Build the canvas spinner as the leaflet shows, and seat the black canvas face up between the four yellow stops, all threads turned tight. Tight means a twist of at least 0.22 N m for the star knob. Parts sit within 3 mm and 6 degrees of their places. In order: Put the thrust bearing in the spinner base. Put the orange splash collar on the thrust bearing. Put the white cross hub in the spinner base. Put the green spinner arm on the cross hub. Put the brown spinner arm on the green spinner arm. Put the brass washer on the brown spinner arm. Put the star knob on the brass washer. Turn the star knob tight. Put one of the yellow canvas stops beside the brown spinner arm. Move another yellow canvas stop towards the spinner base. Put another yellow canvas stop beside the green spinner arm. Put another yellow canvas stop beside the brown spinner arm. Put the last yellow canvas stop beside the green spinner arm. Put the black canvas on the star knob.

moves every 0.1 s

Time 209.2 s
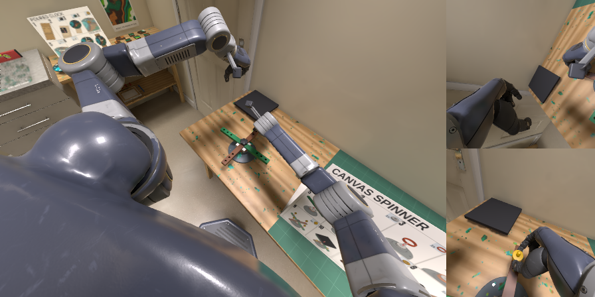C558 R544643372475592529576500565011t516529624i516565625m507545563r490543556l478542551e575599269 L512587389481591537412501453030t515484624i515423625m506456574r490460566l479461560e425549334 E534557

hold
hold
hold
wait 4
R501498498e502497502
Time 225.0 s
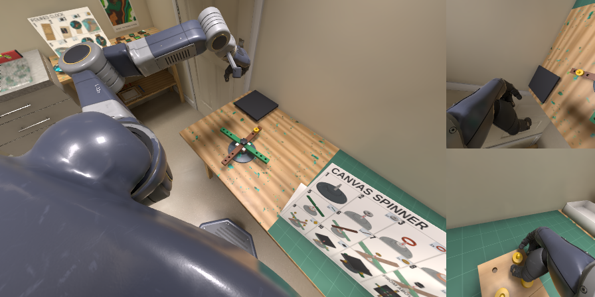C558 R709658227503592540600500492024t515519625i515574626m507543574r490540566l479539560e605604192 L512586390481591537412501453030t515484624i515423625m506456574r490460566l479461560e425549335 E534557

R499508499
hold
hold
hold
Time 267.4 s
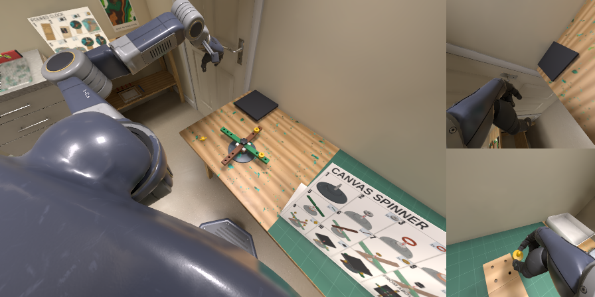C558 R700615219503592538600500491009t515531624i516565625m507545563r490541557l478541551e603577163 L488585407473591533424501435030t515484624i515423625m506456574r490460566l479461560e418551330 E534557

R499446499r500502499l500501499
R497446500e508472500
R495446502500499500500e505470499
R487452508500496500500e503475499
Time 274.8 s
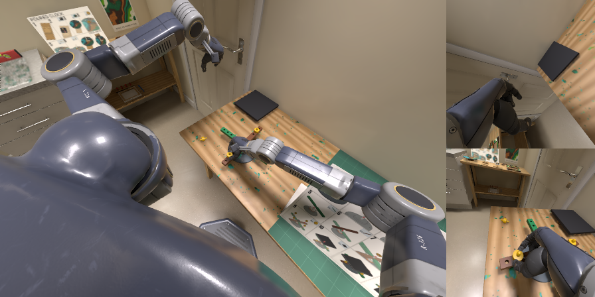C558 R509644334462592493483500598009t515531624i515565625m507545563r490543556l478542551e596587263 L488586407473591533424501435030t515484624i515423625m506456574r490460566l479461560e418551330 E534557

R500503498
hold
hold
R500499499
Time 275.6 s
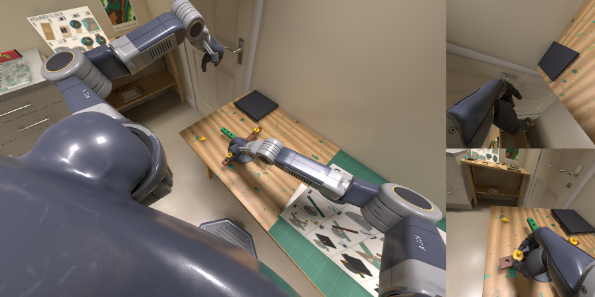C558 R509646334462592493483500598009t515531624i515565625m507545563r490543556l478542551e596588263 L488586407473591533424501435030t515484624i515423625m506456574r490460566l479461560e418551330 E534557

R500505498
R500501499
hold
hold
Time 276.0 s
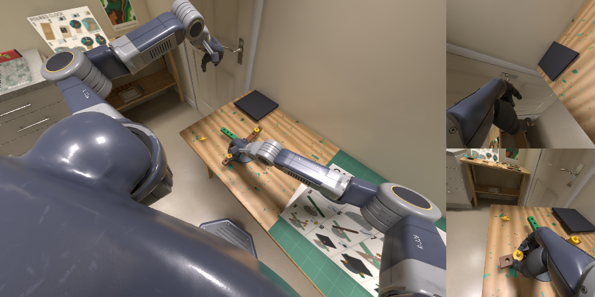C558 R509648333462592493482500598009t515531624i515565625m507545563r490543556l478542551e596587263 L488585407473591533424501435030t515484624i515423625m506456574r490460566l479461560e418551330 E534557

hold
R496499502
R493499506
R495499504
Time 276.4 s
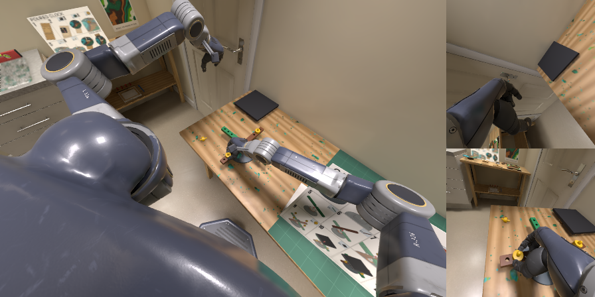C558 R507648335462592493482500598009t515531624i515565625m507545563r490543556l478542551e594587265 L488585407473591533424501435030t515484624i515423625m506456574r490460566l479461560e418551330 E534557

hold
hold
hold
hold
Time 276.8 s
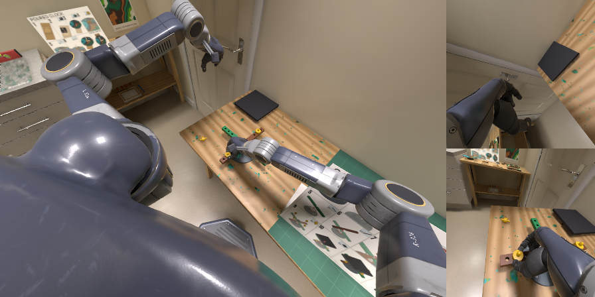C558 R507647335462592493483500598009t515531624i515565625m507545563r490543556l478542551e594587265 L488585407473591533424501435030t515484624i515423625m506456574r490460566l479461560e418551330 E534557

R500500499t501514496i502486496
Rt500505499i500495499
Rt500499500i500501500
Rt500498500i500502500
Rt500497500i500503500
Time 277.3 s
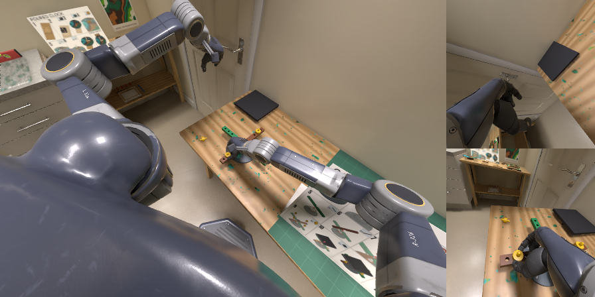C558 R507648336462592493483500598013t515529625i515567625m507545563r490543556l478542551e593587265 L488585407473591533424501435030t515484624i515423625m506456574r490460566l479461560e418551329 E534557

Rt500496500i500504500
Rt500491500i500507500m500499505r500498504l500498504
Ri500505500m500498507r500499504l500499503
Rt500495500m499498507r500498507l501498506
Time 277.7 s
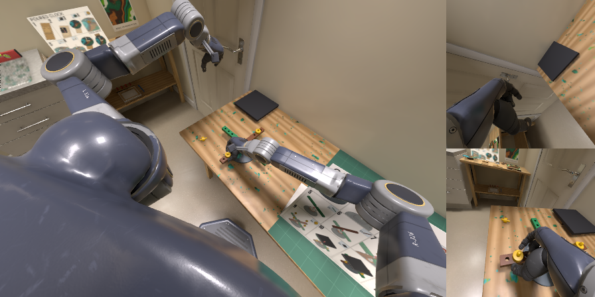C558 R507648336462592493483500598023t515521625i515574625m507543567r490542559l478541553e593587265 L488585407473591533424501435030t515484624i515423625m506456574r490460566l479461560e418551330 E534557

Rm499500506r500500504
Rr500500503l500500503
Rm500501503r500500502l500500502
R500497499r500500502
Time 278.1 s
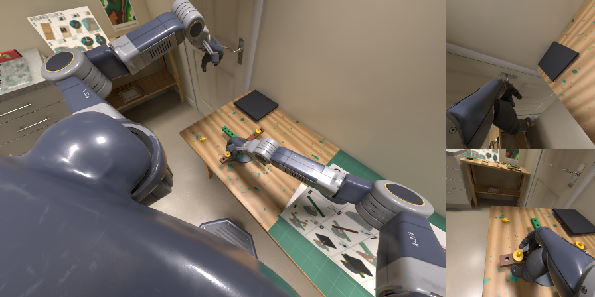C558 R507648336462592493483500598025t515519625i515574625m506543573r490541563l478540557e593587265 L488585407473591533424501435030t515484624i515423625m506456574r490460566l479461560e418551330 E534557

R500490498500499499500
R500483497501498497500r500499501l501500501
R502484494504496493500r500499501
R502489490507494489500
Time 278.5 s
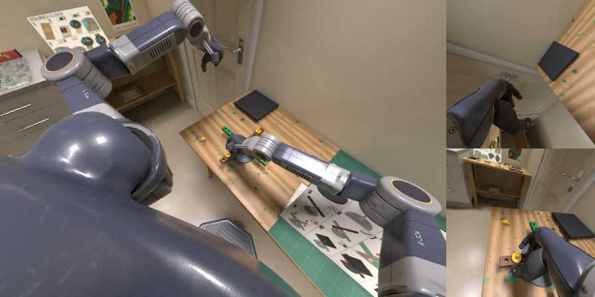C558 R508642335467594494479499598025t515519625i515575625m506543574r490540565l479540559e594584266 L488585407473591533424501435030t515484624i515423625m506456574r490460566l479461560e418551329 E534557

R502492489508493486500r500500501e500486506
R501493489508492486500e499485507
R501493489508492486500e498487507
R502495489508492486500e498489506
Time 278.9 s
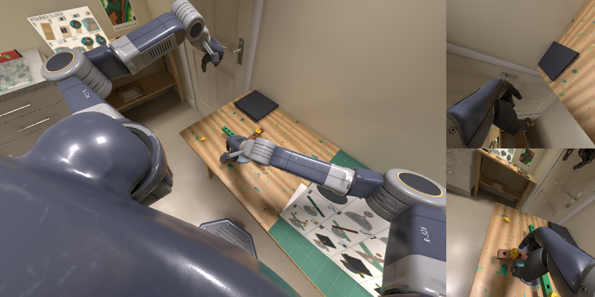C558 R509639331488599504467492594025t515519625i515575625m506543574r490540566l479540559e594578269 L488586407473591533424501435030t515484624i515423625m506456574r490460566l479461560e418551330 E534557

R502495489509492486500e497489506
R502495489509492486500
R501495488508492486500
R502495489508492486500
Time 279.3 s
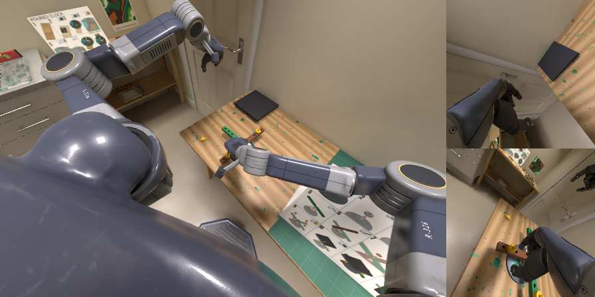C558 R511637327508598517454489588025t515519625i515575625m506543574r490540566l479540559e593574271 L488585407473591533424501435030t515484624i515423625m506456574r490460566l479461560e418551330 E534557

R502496489508492486500
R502496489508492486500
R503496488508492486500e492486508
R503496488508492486500e491487508
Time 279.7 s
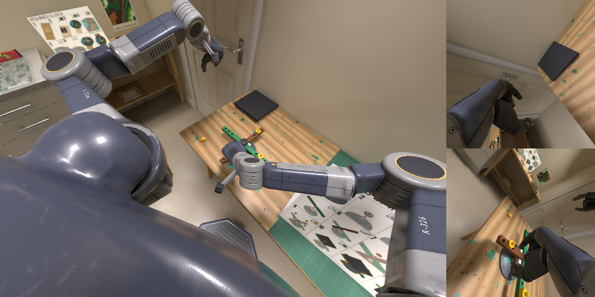C558 R512635323526592531441490580025t515519625i515575625m506543574r490540566l479540559e590569274 L488586407473591533424501435030t515484624i515423625m506456574r490460566l479461560e418551330 E534557

R502495489508492486500
R502496489508492486500
R503496489508493486500
R503497489508493486500
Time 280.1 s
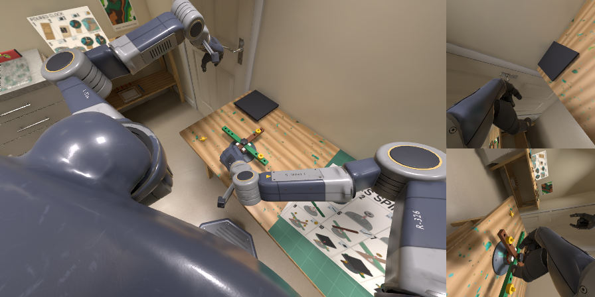C558 R514633319540580545430494571025t515519625i515575625m506543574r490540566l479540559e586566277 L488585407473591533424501435030t515484624i515423625m506456574r490460566l479461560e418551330 E534557

R502497489507493487500e488492507
R502497491506494489500e489492506
R502498494504496493500e494496503
Re498498501
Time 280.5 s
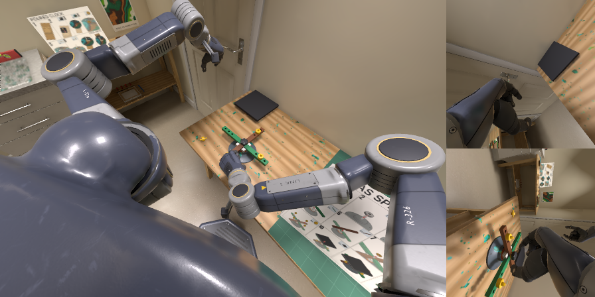C558 R515632316547568556423500564025t515519625i515575625m506543574r490540566l479540559e583563279 L488585407473591533424501435030t515484624i515423625m506456574r490460566l479461560e418551330 E534557

hold
hold
hold
B499504497
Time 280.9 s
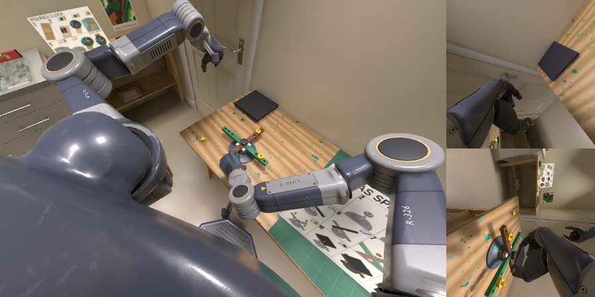C558 R515632316547568556423500564025t515519625i515575625m506543574r490540566l479540559e582563280 L488586407473591533424501435030t515484624i515423625m506456574r490460566l479461560e418551330 E534557

B499510493
B498518488
B497525483
B495532479
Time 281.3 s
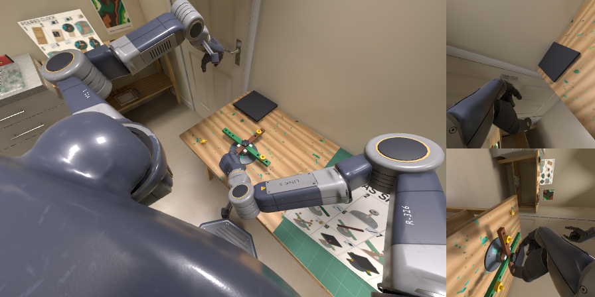C558 R515632317547568556423500564025t515519625i515575625m506543574r490540566l479540559e583563280 L488586407473591533424501435030t515484624i515423625m506456574r490460566l479461560e418551328 E534557

B495537475
B495543470
B494548467
B494552464
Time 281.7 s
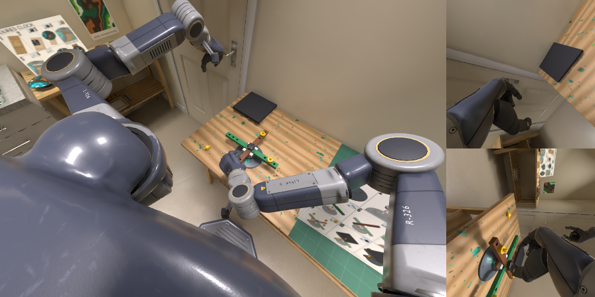C558 R515632317547568556423500564025t515519625i515575625m506543574r490540566l479540559e584563280 L488586407473591533424501435030t515484624i515423625m506456574r490460566l479461560e419551328 E534557

B494555462
B493558460
B493560459
B493561458
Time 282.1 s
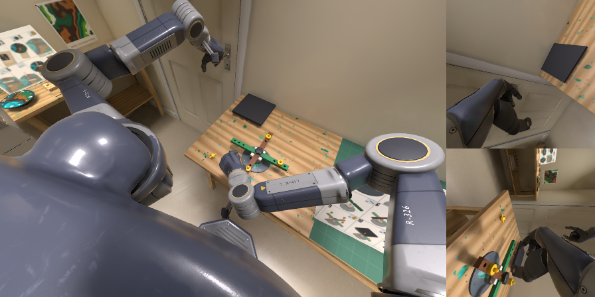C558 R515632317547568556423500564025t515519625i515575625m506543574r490540566l479540559e584563280 L488586407474591533424501435030t515484624i515423625m506456574r490460566l479461560e420551327 E534557

B493561458
B493561459
B494559460
B494556462
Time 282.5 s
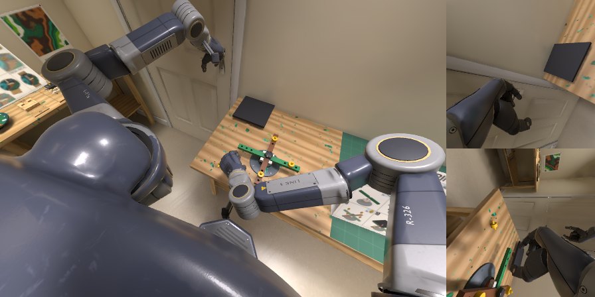C558 R516632316547568556423500564025t515519625i515575625m506543574r490540566l479540559e585563279 L488586407474591533424501435030t515484624i515423625m506456574r490460566l479461560e420551327 E534557

B494552464
B494548467
B495543470
B495537474
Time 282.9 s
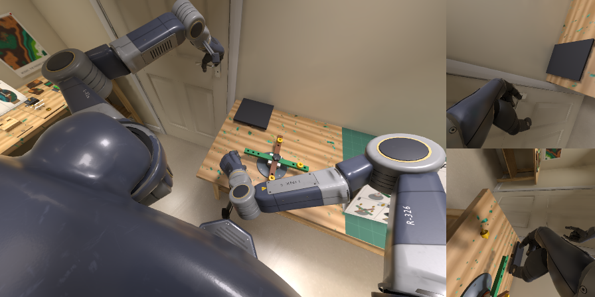C558 R516632316547568556423500564025t515519625i515575625m506543574r490540566l479540559e585563279 L489586407474591533424501435030t515484624i515423625m506456574r490460566l479461560e420551328 E534557

B496531479
B497525483
B498518487
B498511492
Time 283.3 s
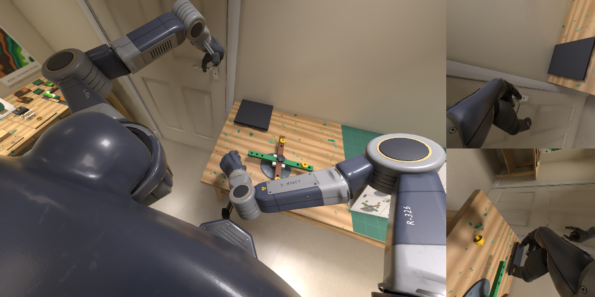C558 R516632316547568556423500564025t515519625i515575625m506543574r490540566l479540559e584563279 L489586406474591533424501435030t515484624i515423625m506456574r490460566l479461560e419551329 E534557

hold
hold
hold
hold
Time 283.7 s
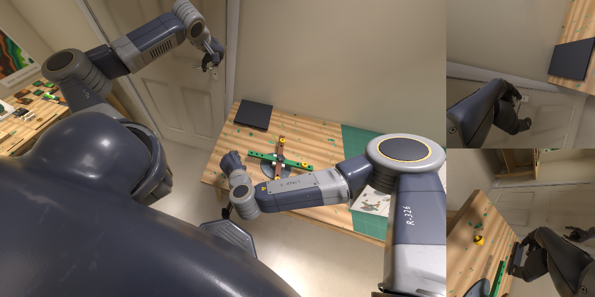C558 R515632316547568556423500564025t515519625i515575625m506543574r490540566l479540559e582563280 L488585407473591533424501435030t515484624i515423625m506456574r490460566l479461560e418551330 E534557

hold
hold
hold
hold
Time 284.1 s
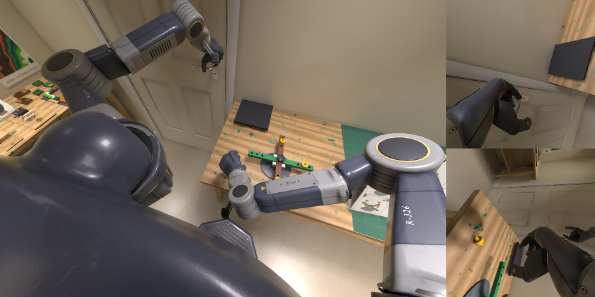C558 R515632316547568556423500564025t515519625i515575625m506543574r490540566l479540559e582563279 L488586407474591533424501435030t515484624i515423625m506456574r490460566l479461560e418551329 E534557

R500501498
R499511499
R496523499
R494536499e488524501
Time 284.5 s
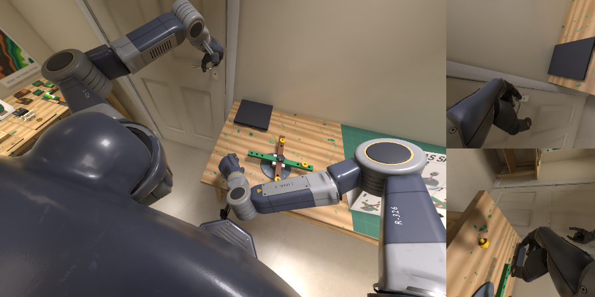C558 R514639317547568556424500564025t515519625i515575625m506543574r490540566l479540559e581567280 L488586407473591533424501435030t515484624i515423625m506456574r490460566l479461560e418551330 E534557

R493543499e485526501
R494537499e487524499
R496527498e492518498
R498514498e496509499
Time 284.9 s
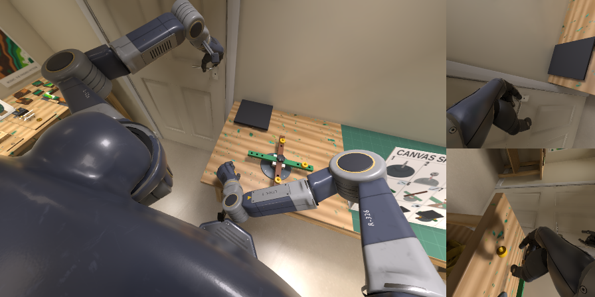C558 R512654316547568556423501564025t515519625i515575625m506543574r490540566l479540559e575578280 L488586407473591533424501435030t515484624i515423625m506456574r490460566l479461560e418551330 E534557

hold
R500499499
hold
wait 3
R501507499501499500500
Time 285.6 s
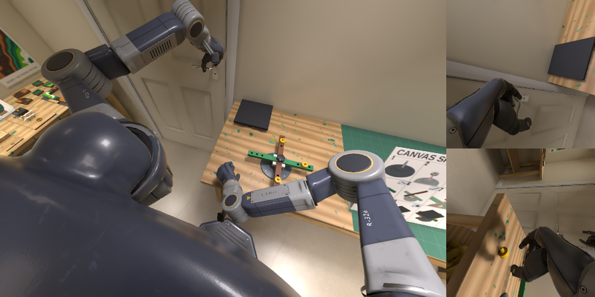C558 R511655317547568556423500564025t515519625i515575625m506543574r490540566l479540559e575578280 L488585407473591533424501435030t515484624i515423625m506456574r490460566l479461560e418551330 E534557

R501514499
R501517499
R500517499
R500514499e496506499
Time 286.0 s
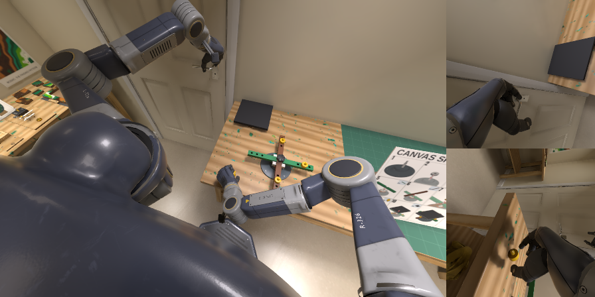C558 R512662317547568557423500564025t515519625i515575625m506543574r490540566l479540559e574583278 L488586407473591533424501435030t515484624i515423625m506456574r490460566l479461560e418551330 E534557

R500509499e497503500
R500505498500500501500e499501500
hold
hold
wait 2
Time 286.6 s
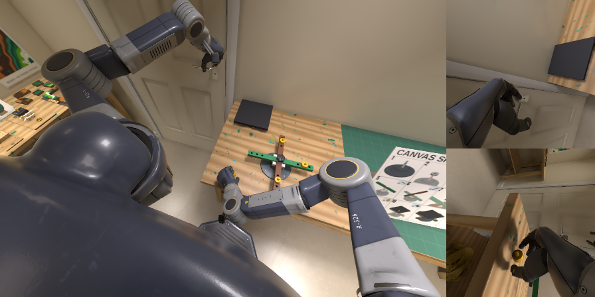C558 R512664317546568557423499564025t515519625i515575625m506543574r490540566l479540559e573584278 L488586407473591533424501435030t515484624i515423625m506456574r490460566l479461560e418551330 E534557

Rt500506500i500495500
hold
hold
Rt500505500i500495500
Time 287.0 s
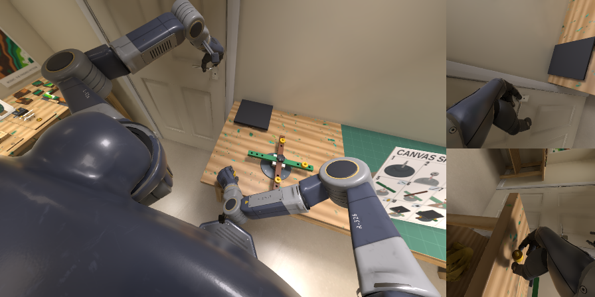C558 R512664317546568557423499564017t515525625i515570625m506543574r490540566l479540559e573584278 L488586407473591533424501435030t515484624i515423625m506456574r490460566l479461560e418551330 E534557

Rt500504500
Rt500504500i500495500
Rt500505500i500495500
Rt500501500i500499500
Rt501508498i501492498m500500499r500500499
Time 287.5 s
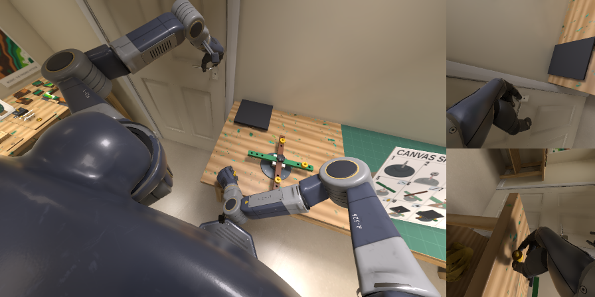C558 R512664317546568557423499564012t515528625i515567626m506543574r490540566l479540559e573584278 L488586407473591533424501435030t515484624i515423625m506456574r490460566l479461560e418551330 E534557

Rt501515495i502485495m500500497r500500497l500500497
Rt502520493i503481493
Rm500500497r500500497
R500495499t502520494i503481494m500500497r500500497l501500498
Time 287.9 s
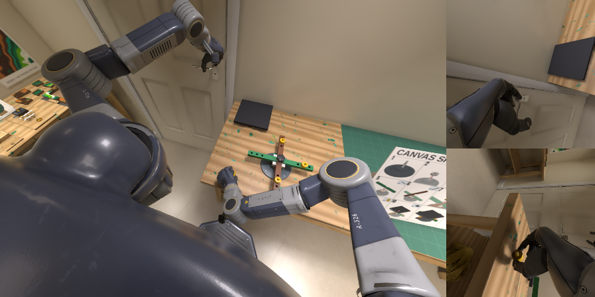C558 R512664317546568557423499564009t515530624i516565625m506544570r490540563l479540556e573584278 L488586407473591533424501435030t515484624i515423625m506456574r490460566l479461560e418551330 E534557

R500487499m500500497l501501498
R502482501499501502500m500500497r500500497l501501498
R505481503498504507500i502480493m500500497r500500497l500500498
R509484505497507512500
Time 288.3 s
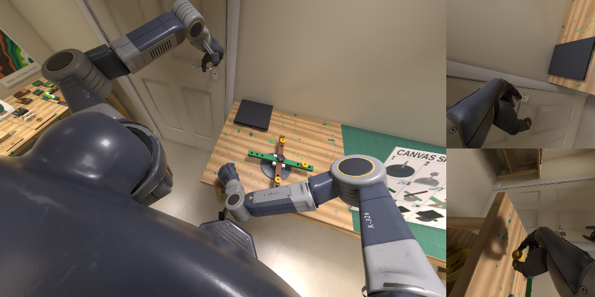C558 R513657318543573553426495567009t515531624i515565625m506544567r490540559l479540553e577580278 L488586407474591533424501435030t515484624i515423625m506456574r490460566l479461560e418551330 E534557

R511488507496508514500m500500497r500501497l500500498
R512490508496509515500e523496490
R511491507496509516500e522497489
R511492507496509516500m500501498r499501499l500501499
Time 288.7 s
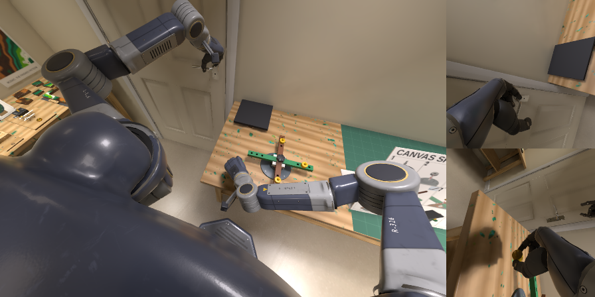C558 R517654321531585543438484577009t515530624i515565625m506544564r490541557l479540552e587579273 L488586407474591533424501435030t515484624i515423625m506456574r490460566l479461560e418551330 E534557

R512493507496509515500
R512493507496509515500
R512493507496509516500r500502499
R512493507495509516500
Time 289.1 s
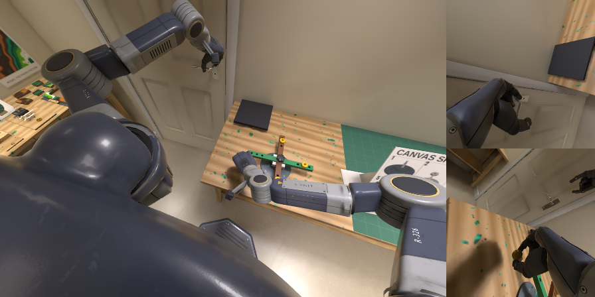C558 R522651325515593534454476586009t515530624i515565625m506545563r490543556l478541551e597580266 L488586407474591533424501435030t515484624i515423625m506456574r490460566l479461560e418551330 E534557

R512493507495508515500
R512493507496509515500e514501486
R512493507496509515500e513501486
R512493507496509515500e513502485
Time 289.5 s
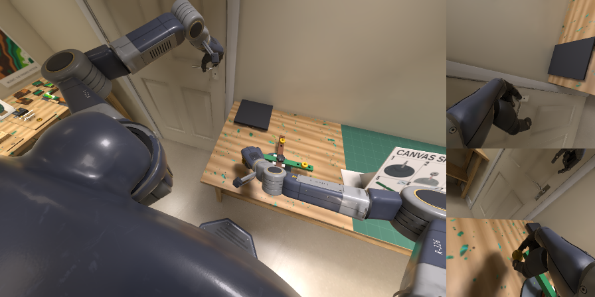C558 R526648328497596526472474593009t515530624i515565625m506545563r490543556l478541551e603581259 L488586407474591533424501435030t515484624i515423625m506456574r490460566l479461560e418551330 E534557

R512494506496509516500e511503485
R512494507496509516500e510503486
R513494507496509515500e509503487
R512494506496509515500e508503487
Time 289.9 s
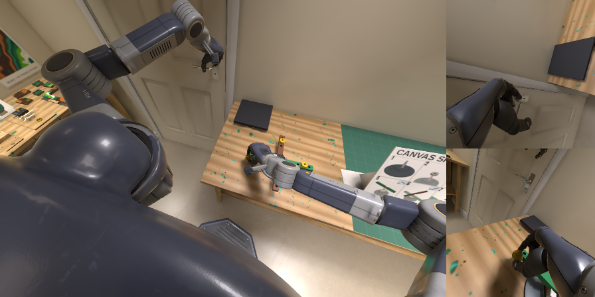C558 R531646331477595522492476597009t515530624i515565625m506545563r490543556l478541551e608582253 L488586407474591533424501435030t515484624i515423625m506456574r490460566l479461560e418551330 E534557

R512494506496509515500e507503488
R512494506495509515500e506503489
R512494506495509516500e506501490
R512494506496508516500
